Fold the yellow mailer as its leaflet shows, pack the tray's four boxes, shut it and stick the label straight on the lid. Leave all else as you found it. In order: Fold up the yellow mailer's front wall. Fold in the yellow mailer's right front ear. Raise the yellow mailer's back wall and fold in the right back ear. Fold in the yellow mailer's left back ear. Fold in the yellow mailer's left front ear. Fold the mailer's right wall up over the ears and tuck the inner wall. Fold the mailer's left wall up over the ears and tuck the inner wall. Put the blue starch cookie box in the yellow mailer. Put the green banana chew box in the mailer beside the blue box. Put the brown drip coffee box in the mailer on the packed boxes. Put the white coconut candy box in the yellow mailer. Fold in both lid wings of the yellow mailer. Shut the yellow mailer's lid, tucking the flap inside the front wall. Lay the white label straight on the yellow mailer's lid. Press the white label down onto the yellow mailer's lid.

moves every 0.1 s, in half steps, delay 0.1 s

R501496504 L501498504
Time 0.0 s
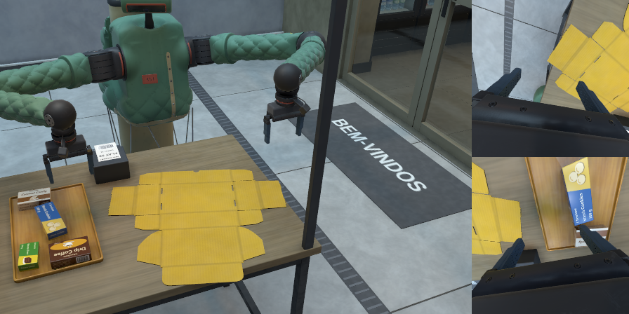C533 R376728570500600500410500456110e273691643 L542713610500600500410500456110e576674732

hold
R506496505499500498500
R514496506501502496500
R526498511503504491500
R536498516505504488500e515496489
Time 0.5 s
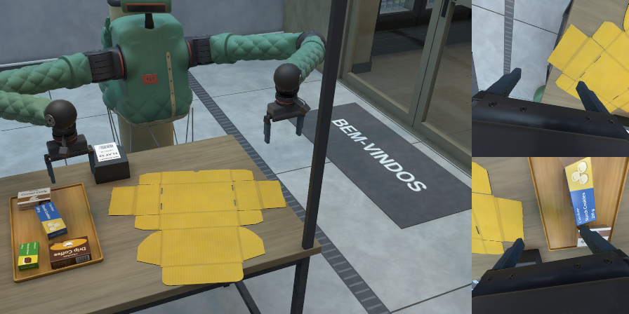C533 R378728571503600501410504457110e274692643 L542713610500600500410500456110e576674732

R546496519505504484500e515496489
R555492522507506481500e520496485
R565492528509508476500e520496485
R575490533512510473500e520496485
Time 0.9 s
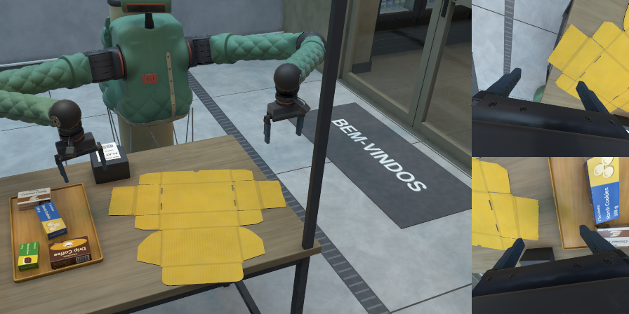C533 R389727575517598506409518462110e276690642 L542713610500600500410500456110e576674732

R580484535514514470500e522496485
R590480541518516469500e522494485
R592474544521518468500e527496481
R599468548526520464500e527498481
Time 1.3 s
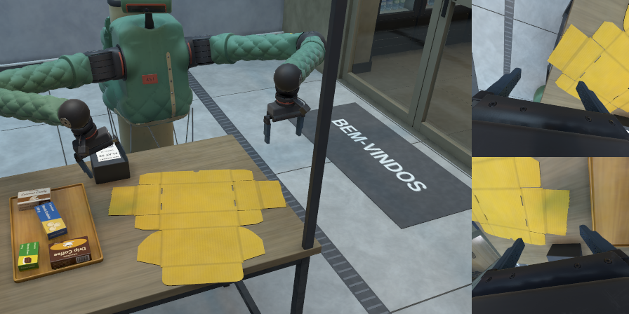C533 R407724583538591515412541475110e278688640 L542713610500600500410500456110e576674732

R602462550530522463500e526492483
R604454551534526462500e528492483
R606444550540528462500e528492483
R606436548547532464500e533494479
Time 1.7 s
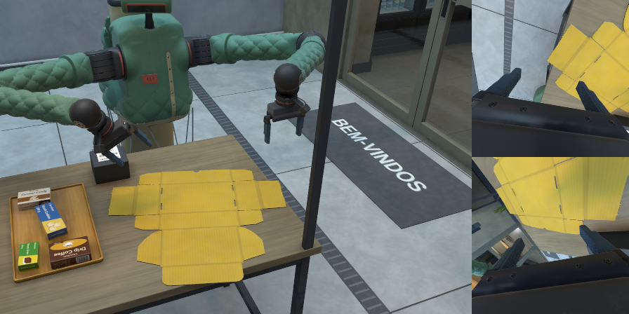C533 R429716593564573526424565504110e282686638 L542713610500600500410500456110e576674732

R600430544550534465500e533496479
R596428537554534466500e530492482
R591426530559536469500e534492481
R588424520566540471500e536492480
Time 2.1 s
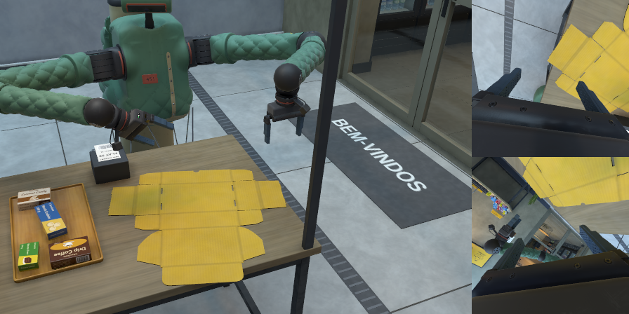C533 R449701600585544530447570547110e287683635 L542713610500600500410500456110e576674732

R581426510571540473500e534494481 L501496502
R575432499576542476500e536496480
R568440489579544479500e540496479
R560452479581544483500e536492482
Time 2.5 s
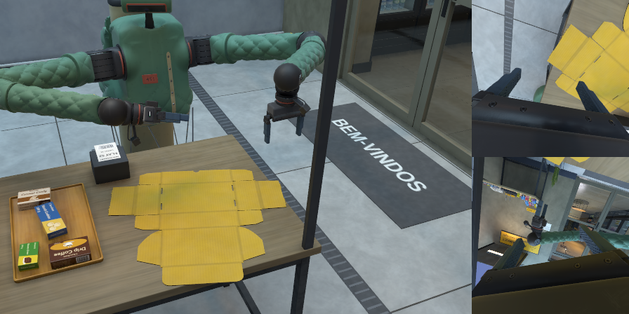C533 R465688600597515518477539589110e292681633 L542713610500600500410500456110e576674732

R554468472584544486500e538492482
R545486465585544490500e538494482
R538500461586546492500e538496482
R529516459585546496500
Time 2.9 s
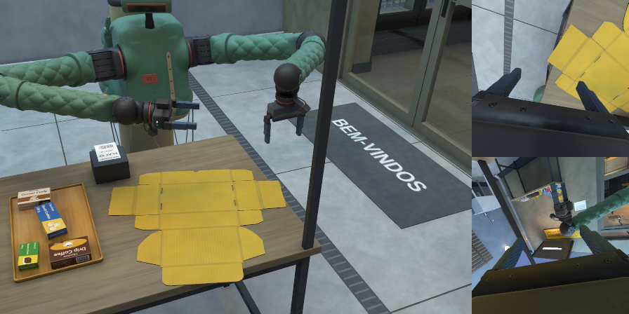C533 R475685592600504492509479597110e298677631 L542712610500600500410500456110e576674732

R519530460585548498500
R506530460585550498500
R495534464584552499500
R486534469582552499500
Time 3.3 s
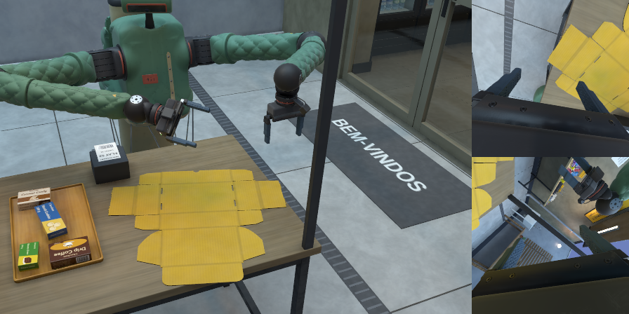C533 R476692583591518463537428558110e302674630 L542713610500600500410500456110e576674732

R479538481578550500500
R472542492578552502500e527484493
R468548504573552506500
R464550518570550509500
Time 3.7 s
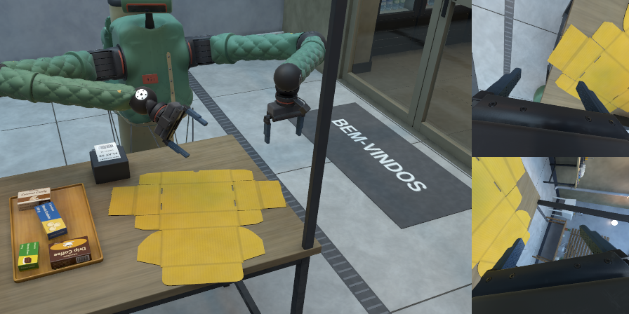C533 R471701581574544450549413495110e305670629 L542713610500600500410500456110e576674732

R461548529564548511500
R460546540561546512500
R459544549555544516500
R455540556554542517500
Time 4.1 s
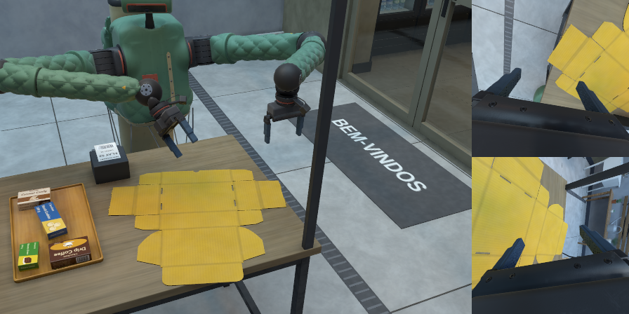C533 R462712588553572454544431443110e308667629 L542712610500600500410500456110e576674732

R454534559548540518500
R456526560542536520500
R457520562538534521500
R458512559534530521500
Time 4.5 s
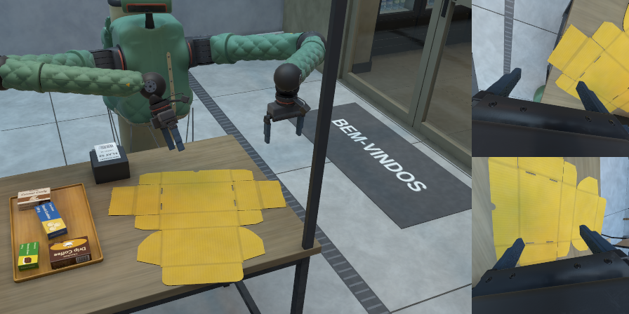C533 R453719600531590469532459414110e310664630 L542713610500600500410500456110e576674732

R461508556532526521500
R463504554528524521500
R468502550523520518500
R470498545520518517500
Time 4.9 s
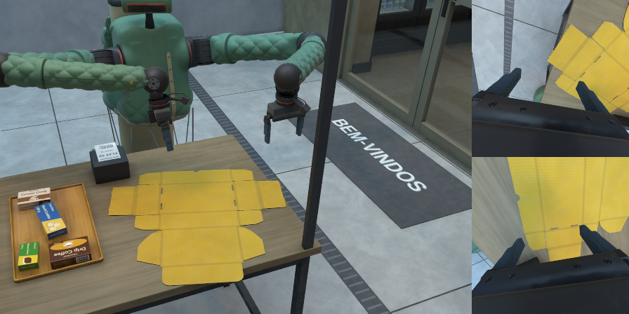C533 R445720611513598484519481404110e312662630 L542713610500600500410500456110e576674732

R476496537517514515500
R479494532512512513500
R485496526509508510500
R487496519507506508500
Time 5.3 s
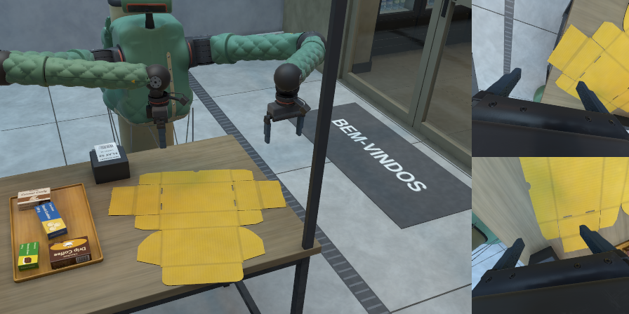C533 R440720618503600493512493401110e312660630 L542713610500600500410500456110e576674732

R493496513
hold
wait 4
R499496503
R499494504
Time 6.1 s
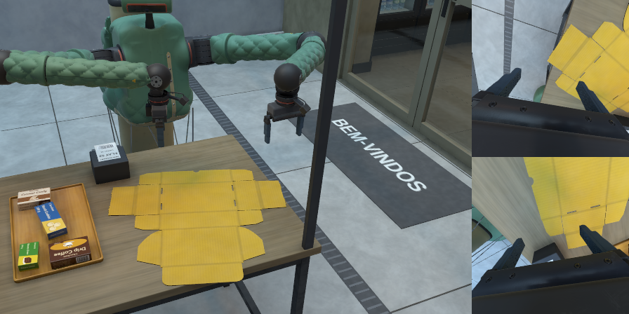C533 R439720619501600494511494401110e313660630 L542713610500600500410500456110e576674732

hold
hold
hold
R508522498503500501500 L454528481500510500500
R515546493506500500500e529522480 L408558460500520500500e459530431
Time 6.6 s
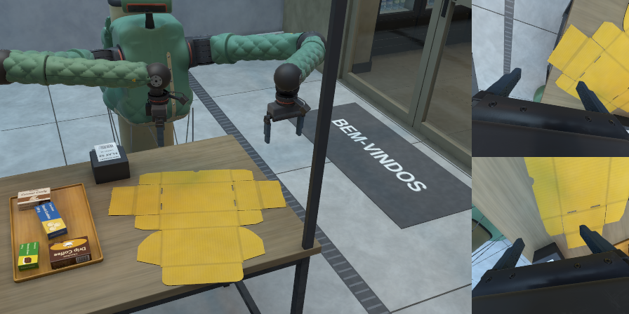C533 R439720619501600494511494401110e313660630 L541713610500600500410500456110e575675729

R520560490506502500500 L382576447500524500500e448534416
R520556490504502501500 L385570448498524501500e447538420
R523550495503500501500 L387566454496524499500e445542421
R527544498 L392560459496522499500e443536428
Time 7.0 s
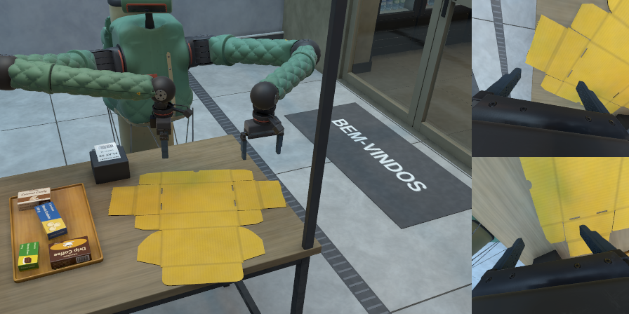C533 R444732617500600499510499401110e319664626 L518728599500600500404500472110e565681715

R534540500 L389556460491520497500e443532432
R537536499496500499500 L391552461486514496500e448532441
R540532500493500498500 L394546464482512497500e448530443
R540530502493500498500 L400544469484512497500e450532449
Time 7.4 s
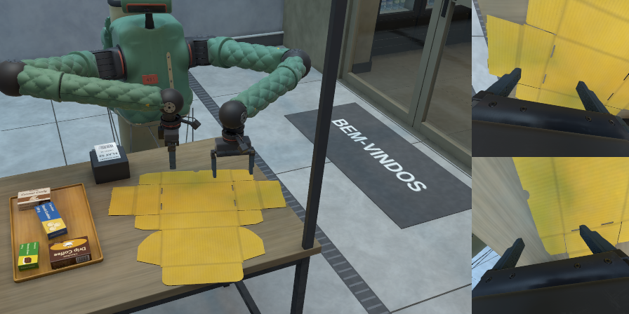C533 R450741616500600498510498401110e327667623 L495740590502600493401501485110e555685703

R525518500 L440526481489508497500e466522467
hold
L501494502
hold
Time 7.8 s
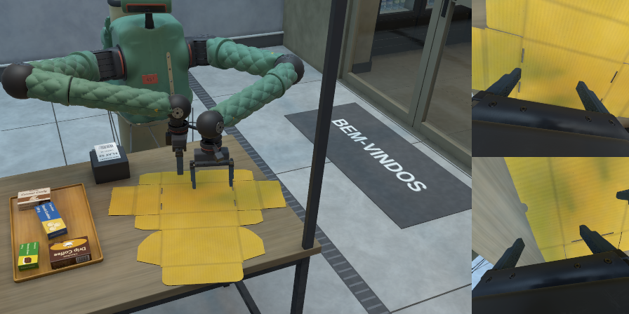C533 R455745616500600496510495401110e330667622 L484746586503599486401502489110e552686700

hold
hold
L503496503
hold
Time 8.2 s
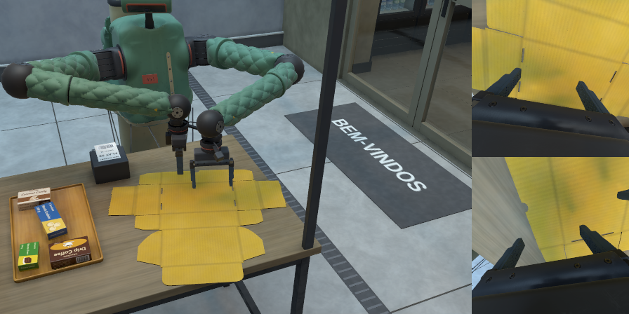C533 R455745616501600495510495401110e330667622 L484745586503599486401502489110e552686700

R501496504
hold
hold
hold
R501522502 L501524504
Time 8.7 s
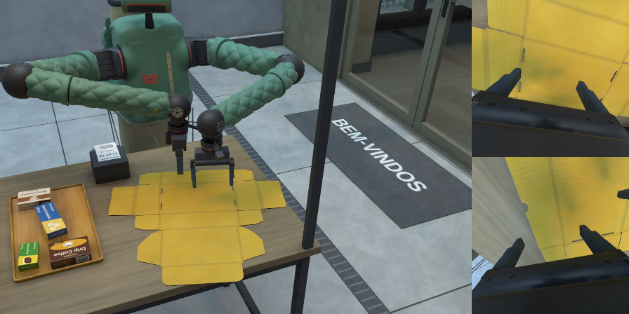C533 R455744616501600495510495401110e330667622 L484745586503599486401502489110e552686700

R501548502 L501550504
R501558502 L501562502
R503546501 L501550502
R501532504e517516493 L499534503
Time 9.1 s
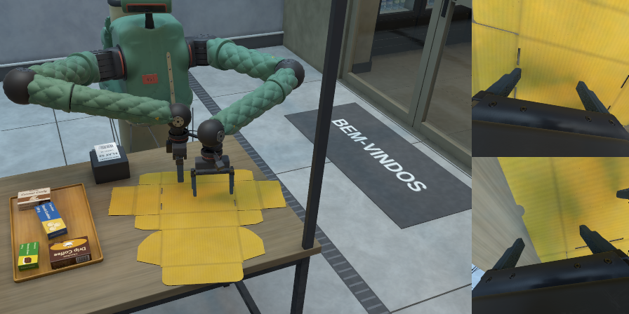C533 R455755616500600496510496401110e331673620 L485756586503599486401502489110e552692700

R500520506e515512493 L499522504e489518491
R499512504 L501516504
R501514502 L501522504
R502510499 L501524504
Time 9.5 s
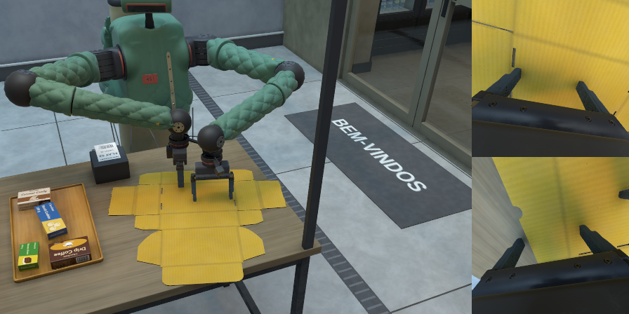C533 R455759616501600495510495401110e332674620 L484759586502599485401500489109e553694700

hold
hold
R502504493
R504504486
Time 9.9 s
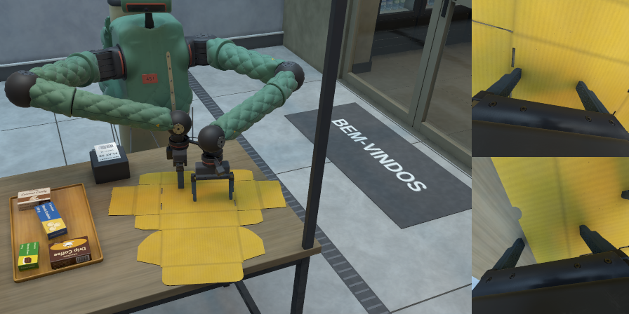C533 R455759616500600497511497401110e332675620 L484759586502599485401500489109e553694700

R504504480
R504504480
R501502485
R501498489
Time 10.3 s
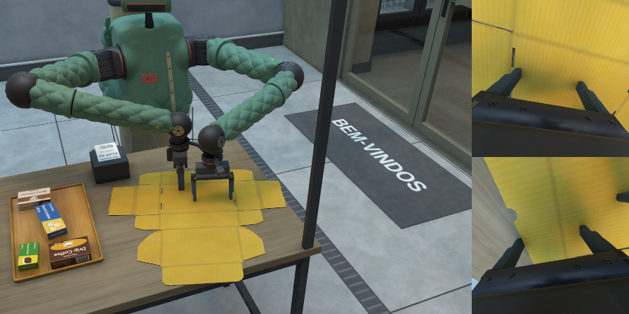C533 R455760614500600497511497401110e333675620 L484759586502599485401500489109e552694699

R501492489
R501486491
R502478493
R504472492496502499500
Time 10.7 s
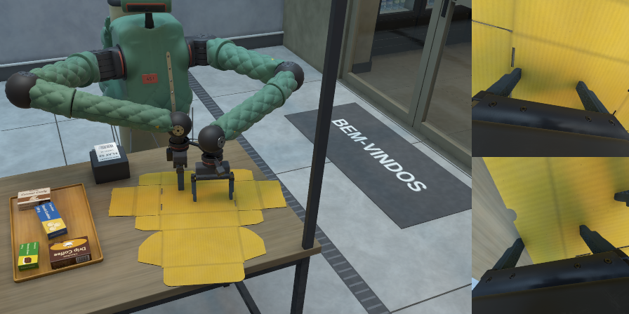C533 R455758613500600497511497401110e332675620 L484759586502599486401500489109e552694699

R503468491
R505468488e507488502
R503468484e507488502
R504472486 L502524506
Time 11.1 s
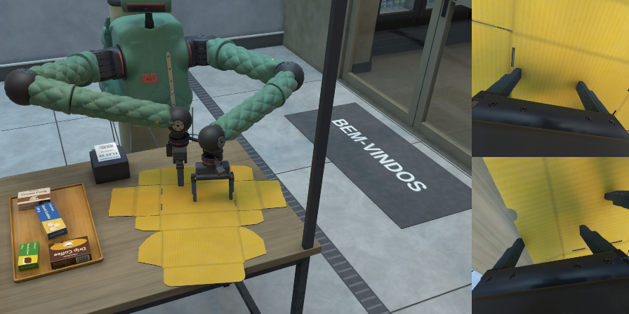C533 R455753612500600497511497401110e332672621 L484759586502599485401500488109e553694699

R503490501
R500514525
R498532532
R499538523
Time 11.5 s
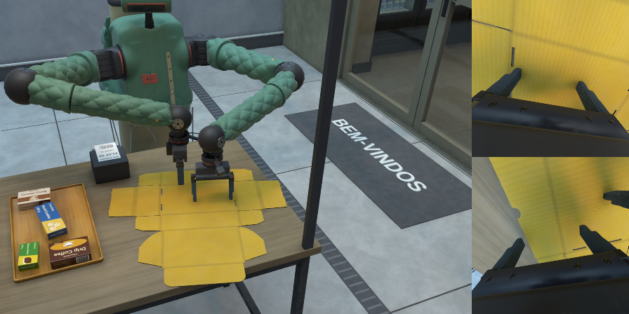C533 R455755615500600495510495401110e332673620 L484759586502599485401500488109e553694699

R501526504
R503510489e513508496
R501492485
R501482491
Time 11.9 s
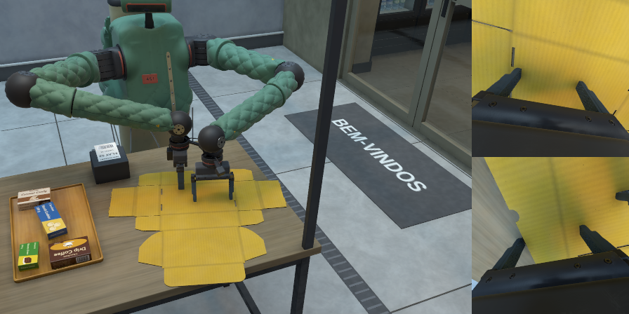C533 R455759613500600495510495401110e332674620 L484759586502599485401500488109e553694700

R502474493
R501468491
R501462485
R503458478
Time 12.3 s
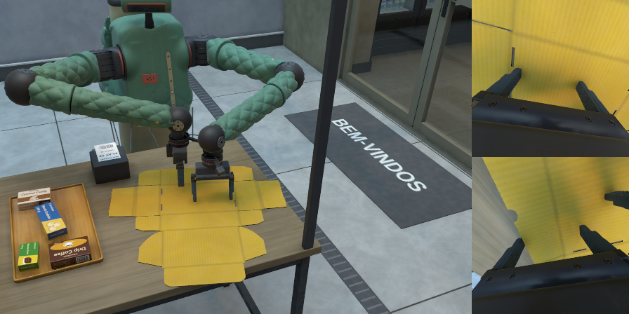C533 R455753611500600496510496401110e332672621 L484759586502599485401500488109e553694700

R505460475
R501462470e509490501
R490468463501500496500
R479472454501500489500
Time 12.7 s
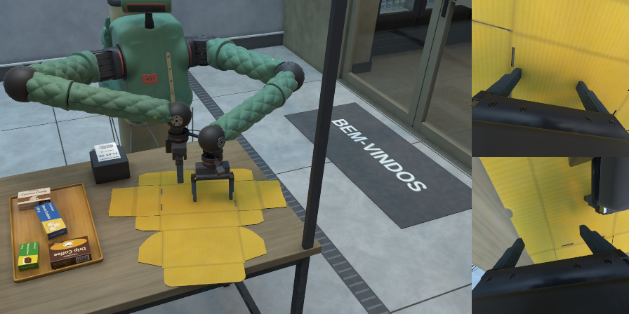C533 R455745605501600496510495401110e330670622 L484759586502599485401500488109e553694699

R470482445501500485500
R471490442500500485500
R480500443499500492500e485520499
R492510448
